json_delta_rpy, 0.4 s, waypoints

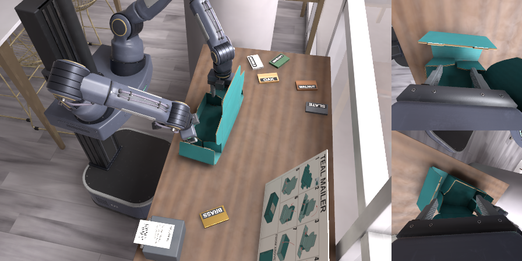R 475 -140 154, -6 50 -86, -54 71 45, 95. L 517 109 79, 1 1 -100, 100 -1 1, 68. Base. Camera 810 -831 1112, -25 56 -79, 93 36 -5

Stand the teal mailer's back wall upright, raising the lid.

{"right": {"position": {"x": 26.0, "y": -45.8, "z": -51.2}, "rotation": {"roll": 10.6, "pitch": 12.0, "yaw": -27.8}}, "left": {"position": {"x": -3.7, "y": 0.9, "z": -12.4}, "rotation": {"roll": 0.0, "pitch": 0.5, "yaw": 0.0}, "grip": 0.63}, "base": {"forward": 0.0, "left": 0.2, "turn_left": 0.0}}
